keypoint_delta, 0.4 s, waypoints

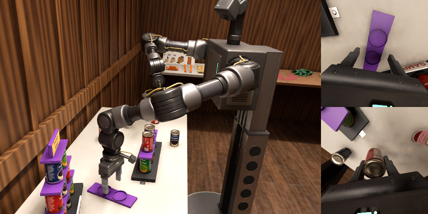R 5 603 1394, 1 100 1, -83 0 56, 51. L -157 692 866, 0 100 0, -41 0 -91, 82. Base. Camera 750, 2 37 93, 100 -6 0

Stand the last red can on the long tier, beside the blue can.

R485453358492500505508500494 L499499500501500500501500500 B500500500
